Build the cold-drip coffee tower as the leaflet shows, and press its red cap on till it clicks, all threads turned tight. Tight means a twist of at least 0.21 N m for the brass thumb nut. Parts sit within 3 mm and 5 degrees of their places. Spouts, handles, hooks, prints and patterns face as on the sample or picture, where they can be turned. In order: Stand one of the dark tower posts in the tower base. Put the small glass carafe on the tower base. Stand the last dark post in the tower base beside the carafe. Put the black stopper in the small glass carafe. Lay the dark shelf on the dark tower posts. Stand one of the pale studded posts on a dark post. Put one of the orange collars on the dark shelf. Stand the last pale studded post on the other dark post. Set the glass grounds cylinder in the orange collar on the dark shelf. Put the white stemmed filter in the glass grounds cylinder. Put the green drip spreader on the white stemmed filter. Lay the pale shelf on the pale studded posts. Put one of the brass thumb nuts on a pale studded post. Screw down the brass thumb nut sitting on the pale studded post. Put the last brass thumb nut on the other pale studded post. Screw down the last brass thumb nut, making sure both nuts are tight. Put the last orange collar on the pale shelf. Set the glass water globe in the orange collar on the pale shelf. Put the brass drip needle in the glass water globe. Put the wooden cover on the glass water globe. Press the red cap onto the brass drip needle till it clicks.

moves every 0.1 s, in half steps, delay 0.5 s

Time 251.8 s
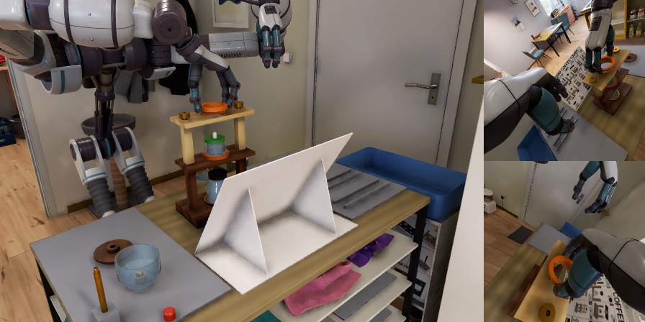C521 R478559516502600501579498561072t521512653i530605655m506603654e348495480 L518537561500600499482501598059t521482653i534402654m509402654e527537687

R502508498
hold
R500500500
hold
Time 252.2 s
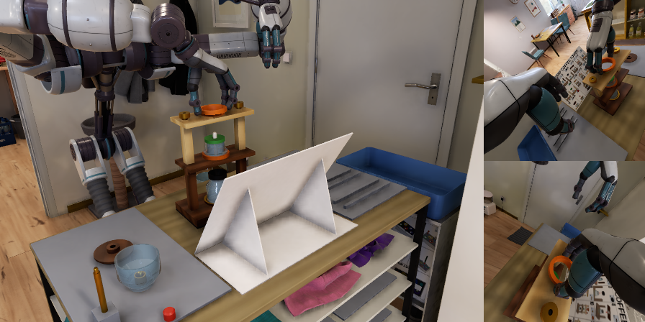C521 R478561516502600502579497561072t521512653i530605655m506603654e347496479 L518537561500600499482501598059t521482653i534402654m509402654e527537687

hold
hold
hold
Rt501517499i499489499m501494499
R500498500
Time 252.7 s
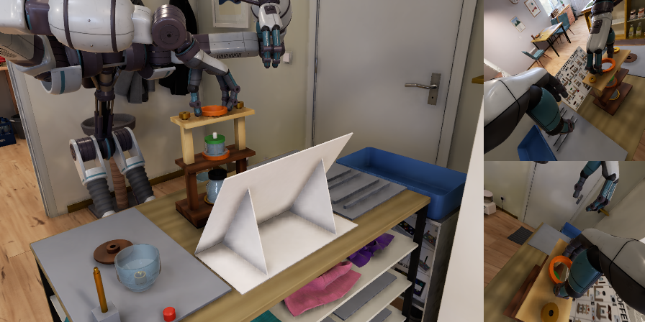C521 R478561516502600502579497561072t521512653i530605655m506603654e348496479 L518537561500600499482501598059t521482653i534402654m509402654e527537687

R500494500
R498492500
R498494500
R498500500
R500504500
R500508500
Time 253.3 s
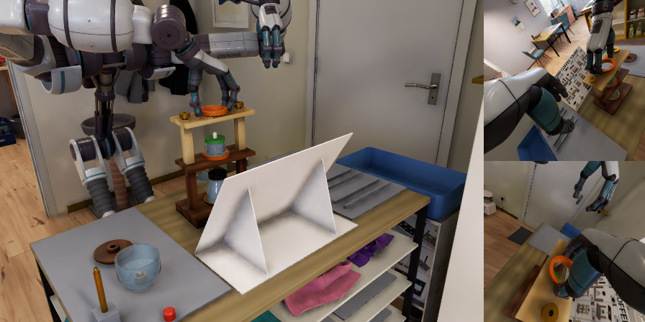C521 R478561516502600502579497561072t521512653i530605655m506603654e348496479 L518537561500600499482501598059t521482653i534402654m509402654e527537687

R502508500
R502506498
R500500500
hold
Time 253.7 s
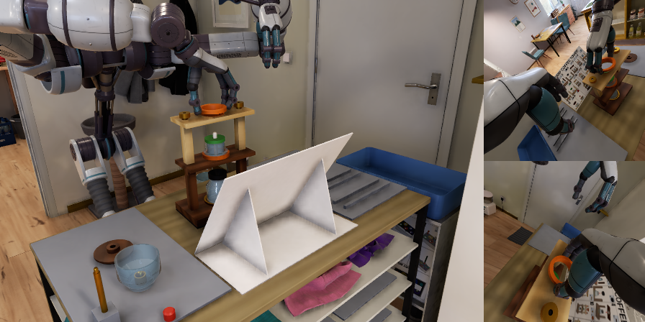C521 R477560516502600502579497561072t521512653i530605655m506603654e347496479 L518537561500600499482501598059t521482653i534402654m509402654e527537687

hold
hold
hold
hold
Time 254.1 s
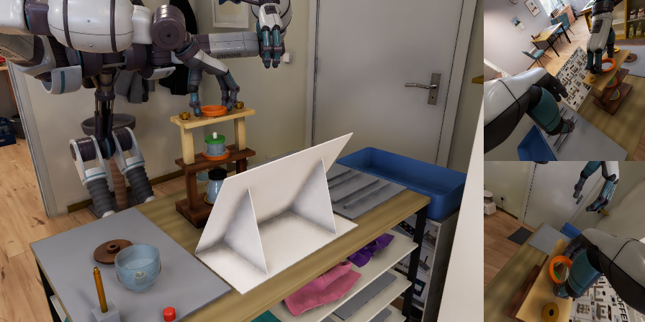C521 R478561516502600502579497561072t521512653i530605655m506603654e348496479 L518537561500600499482501598059t521482653i534402654m509402654e527537687

hold
R500496500
R500492500
R502492500498500500500
R502496502496500500500
R502502502
R502506500
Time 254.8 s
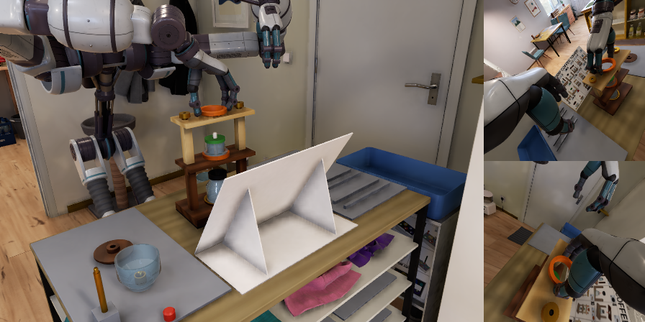C521 R478561516502600502579497561072t521512653i530605655m506603654e347496479 L518537561500600499482501598059t521482653i534402654m509402654e527537687

R502508498
R502508498
hold
R500500500
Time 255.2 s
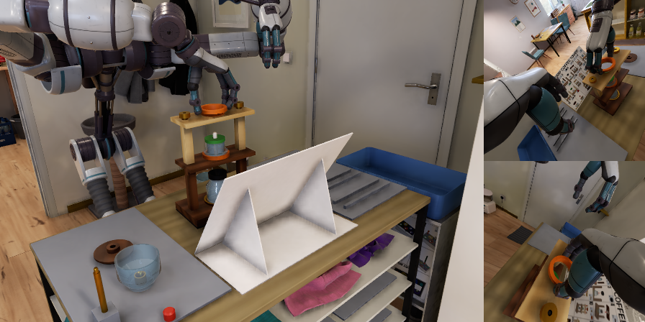C521 R478560516502600501579498561072t521512653i530605655m506603654e348495480 L518537561500600499482501598059t521482653i534402654m509402654e527537687

hold
hold
hold
hold
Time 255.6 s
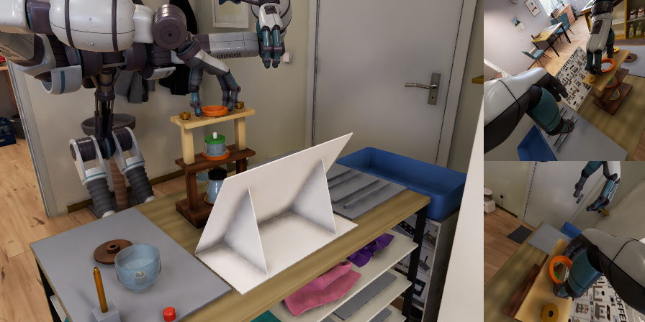C521 R478561516502600500579498561072t521512653i530605655m506603654e348495480 L518537561500600499482501598059t521482653i534402654m509402654e527537687

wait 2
R500496500
R498492500
R498492500500500498500
R496496500
R496502500
R498506500
R500508500
